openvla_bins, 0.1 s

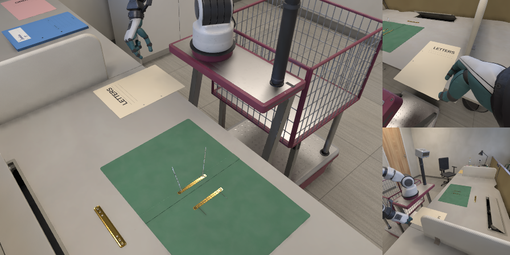R -192 -311 1415, 49 78 40, -69 62 -37, 24, tips 15 19 124, 15 74 126, 6 43 74, -10 41 66. Camera 1555, -1 -73 -68

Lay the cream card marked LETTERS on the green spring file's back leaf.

129 127 130 131 142 128 28 129 139 126 130 118 126 128 128 126 128 128 126
